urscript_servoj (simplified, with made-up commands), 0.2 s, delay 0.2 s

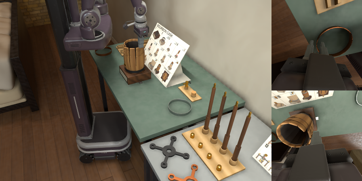R joints -6 8 28 124 7 21 -21, 326 -148 1056, -1 4 -100, 35 -93 -4, 0. L joints 92 45 52 103 0 -19 -102, 53 396 827, 0 -1 -100, -18 -98 1, 24. Torso joints 834. Base. Camera 264 -1421 1684, 1 80 -60, 100 -4 -4
right: servoj([-0.1127, 0.1438, 0.4873, 2.1599, 0.1270, 0.3586, -0.3688])
right: rq_move(255)
left: servoj([1.6062, 0.7823, 0.9012, 1.7948, -0.0028, -0.3260, -1.7849])
left: rq_move(190)
set_torso([0.834])
set_base([0.000, 0.000, 0.0000])

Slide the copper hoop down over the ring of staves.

right: servoj([-0.1125, 0.1316, 0.4828, 2.1614, 0.1225, 0.3737, -0.3640])
left: servoj([1.6049, 0.7685, 0.9033, 1.8088, -0.0028, -0.3286, -1.7834])
set_torso([0.830])
set_base([0.000, 0.000, 0.0001])
